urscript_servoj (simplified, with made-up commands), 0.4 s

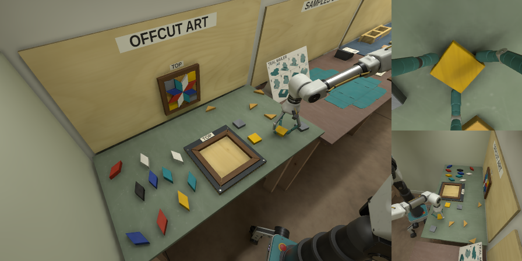R joints 74 100 -105 133 69 -66 48, 297 -479 25, 0 0 -100, 98 -20 0, 59, tips 0 -34 199, 33 17 200, -32 17 200. Torso joints 433. Base. Camera 379 344 788, 34 -60 -73, -89 -45 -5
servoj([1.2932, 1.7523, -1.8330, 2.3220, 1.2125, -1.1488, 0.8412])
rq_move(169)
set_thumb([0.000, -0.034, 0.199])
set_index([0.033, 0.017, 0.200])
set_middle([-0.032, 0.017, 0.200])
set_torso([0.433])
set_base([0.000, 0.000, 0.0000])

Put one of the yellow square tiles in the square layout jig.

servoj([1.3543, 1.6821, -1.7068, 2.3558, 1.3243, -1.3051, 0.9099])
rq_move(191)
set_thumb([0.000, -0.033, 0.199])
set_index([0.027, 0.015, 0.199])
set_middle([-0.026, 0.016, 0.199])
